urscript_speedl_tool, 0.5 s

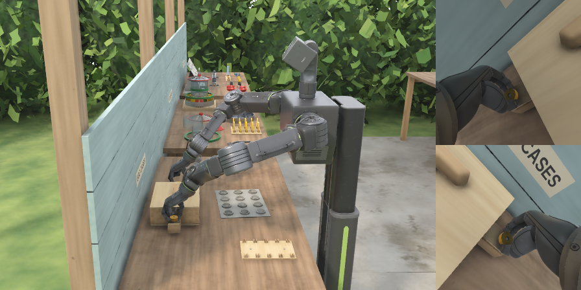R -173 822 1916, 1 100 0, -99 2 -10, 22, tips 12 23 104, 20 58 105, 4 58 105, -9 34 54, -18 33 49. L -165 821 1582, 1 100 0, 99 -1 14, 22, tips 14 -22 104, 19 -55 105, 4 -56 104, -8 -33 54, -18 -33 49. Base. Camera 882, 0 32 95, 100 0 0

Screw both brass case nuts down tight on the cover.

speedl(in_tool([0.001, 0.001, 0.000, 0.00, 0.00, 0.93]), a=5) # right
rq_move(193) # right
set_thumb([-0.011, -0.071, 0.036]) # right
set_index([0.005, 0.039, 0.013]) # right
set_middle([0.000, 0.035, 0.015]) # right
set_ring([0.000, 0.001, -0.001]) # right
set_little([0.001, 0.000, -0.002]) # right
speedl(in_tool([-0.001, 0.000, 0.002, 0.00, 0.00, 0.93]), a=5) # left
rq_move(192) # left
set_thumb([-0.006, 0.073, 0.035]) # left
set_index([0.005, -0.033, 0.012]) # left
set_middle([0.000, -0.032, 0.014]) # left
set_ring([0.000, -0.001, 0.000]) # left
set_little([-0.002, 0.000, 0.000]) # left
set_base([0.000, 0.000, 0.000])
